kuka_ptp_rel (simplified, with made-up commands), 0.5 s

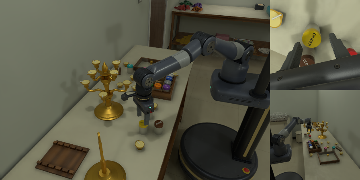R joints -50 75 23 0 82 5, 492 516 86, 0 -1 -100, 70 -71 0, 58. Torso joints 507. Base. Camera 321 1194 729, 24 -79 -57, -96 -30 0

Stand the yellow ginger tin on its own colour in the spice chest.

PTP_REL {A1 -0.57, A2 2.37, A3 -1.23, A4 0.00, A5 -1.13, A6 0.57}
